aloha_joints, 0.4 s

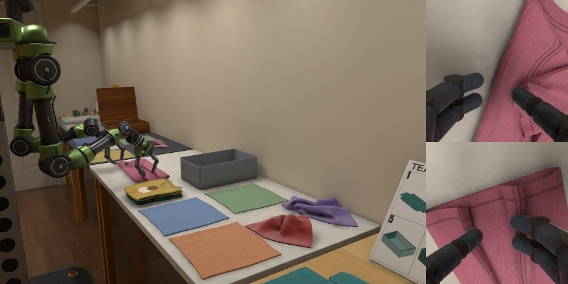R joints -15 -4 116 -23 -70 -148, 512 -150 44, 14 0 -99, -95 28 -13, 28, tips 0 -23 145, 12 22 147, -12 22 147. L joints -20 -18 127 -26 -61 -147, 445 142 48, 25 0 -97, 96 16 25, 28, tips 0 23 146, 12 -22 147, -12 -22 147. Torso joints 598. Base. Camera -57 -1751 538, 50 84 -21, 86 -51 -3
[-0.358, -0.314, 2.216, -0.449, -1.056, -2.561, 0.22, 0.000, 0.023, 0.146, 0.012, -0.022, 0.147, -0.012, -0.022, 0.147, -0.269, -0.066, 2.018, -0.401, -1.215, -2.585, 0.22, 0.000, -0.023, 0.145, 0.012, 0.022, 0.147, -0.012, 0.022, 0.147, 0.598, 0.000, 0.000, 0.000]

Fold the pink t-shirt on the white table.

[-0.354, -0.257, 2.338, -0.385, -1.286, -2.662, 0.29, 0.000, 0.027, 0.146, 0.012, -0.026, 0.147, -0.012, -0.026, 0.147, -0.269, -0.014, 2.133, -0.370, -1.414, -2.661, 0.29, 0.000, -0.028, 0.145, 0.012, 0.026, 0.147, -0.012, 0.026, 0.147, 0.598, 0.000, 0.000, 0.000]
